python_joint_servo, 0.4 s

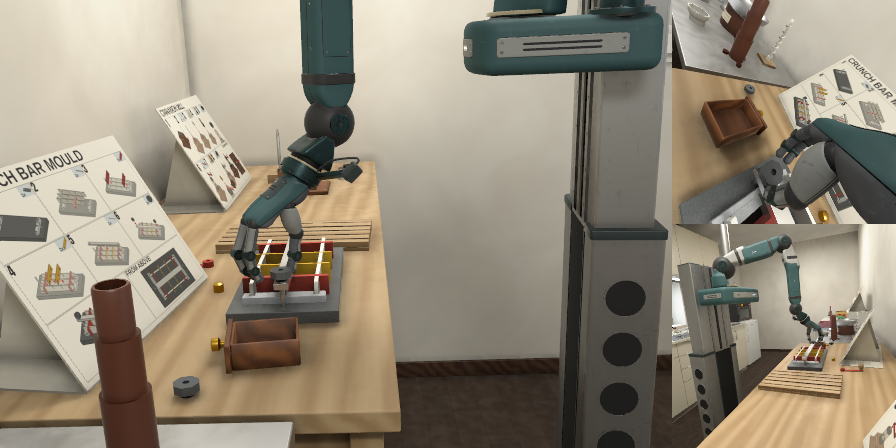R joints -36 65 114 -35 0, 443 292 81, 0 0 -100, 81 58 0, 40, tips 13 18 124, 24 73 125, 7 74 125. Torso joints 869. Base. Camera 183 1248 412, 16 -95 -26, -99 -15 -5
arm.servo_j([-0.620, 1.129, 1.987, -0.616, 0.000])
arm.gripper.move(0.040)
arm.move_thumb(0.013, 0.018, 0.124)
arm.move_index(0.024, 0.073, 0.125)
arm.move_middle(0.007, 0.074, 0.125)
torso.move(0.869)
base.move(0.000, 0.000, 0.000)

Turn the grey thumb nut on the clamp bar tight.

arm.servo_j([-0.674, 1.132, 1.963, -0.593, 0.002])
arm.gripper.move(0.039)
arm.move_thumb(0.017, 0.020, 0.125)
arm.move_index(0.024, 0.074, 0.125)
